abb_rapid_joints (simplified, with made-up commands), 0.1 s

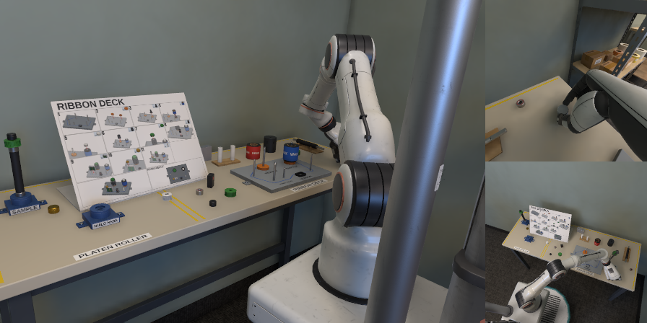R joints 45 44 78 -73 66 127, 469 -647 23, 24 -41 -88, -87 -50 0, 11, tips 22 44 176, 22 91 178, 9 62 95, -14 58 84, -30 57 76. Torso joints 428. Base. Camera -204 604 450, 67 -67 -32, -70 -71 5
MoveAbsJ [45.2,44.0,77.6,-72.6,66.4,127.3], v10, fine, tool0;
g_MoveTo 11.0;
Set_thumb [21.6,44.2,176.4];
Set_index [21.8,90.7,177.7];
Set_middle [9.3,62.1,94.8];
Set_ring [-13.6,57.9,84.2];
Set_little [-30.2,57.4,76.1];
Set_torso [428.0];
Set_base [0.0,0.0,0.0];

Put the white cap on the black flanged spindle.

MoveAbsJ [45.1,43.4,77.5,-72.4,67.0,126.5], v30, fine, tool0;
g_MoveTo 0.0;
Set_thumb [23.5,65.8,169.7];
Set_index [24.9,69.5,170.9];
Set_middle [9.3,62.0,91.3];
Set_ring [-14.1,58.6,81.3];
Set_little [-30.0,58.1,73.7];
Set_base [0.0,-0.1,0.0];
